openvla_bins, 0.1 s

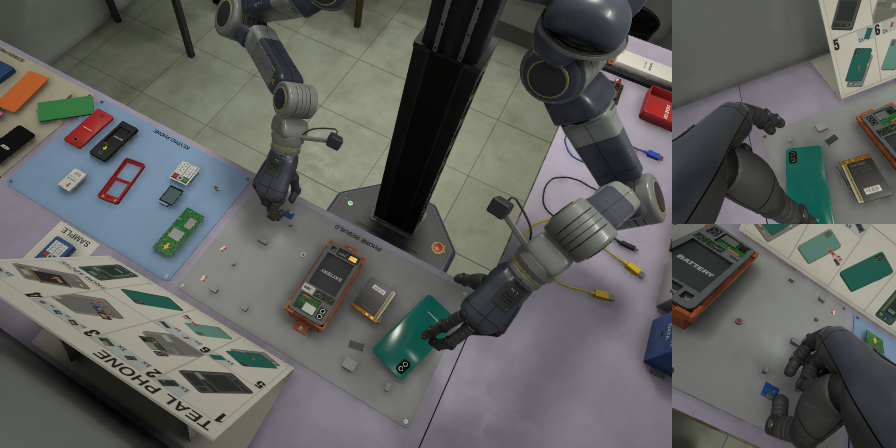R -106 -33 994, 8 54 84, -50 75 -44, 11, tips 17 28 106, 17 66 108, 7 43 74, -10 41 66, -21 39 59. L 181 137 752, -39 26 88, 51 -74 44, 96, tips 15 12 123, 23 -106 124, 6 -106 125, -10 -40 66, -22 -39 60. Base. Camera 880, 5 -48 -87

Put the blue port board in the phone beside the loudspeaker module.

129 131 133 128 128 128 32 128 128 128 128 128 128 128 128 128 128 128 128 128 128 128 128 128 128 128 128 128 255 128 128 128 128 128 128 128 128 128 128 128 128 128 128 128 128 128 128
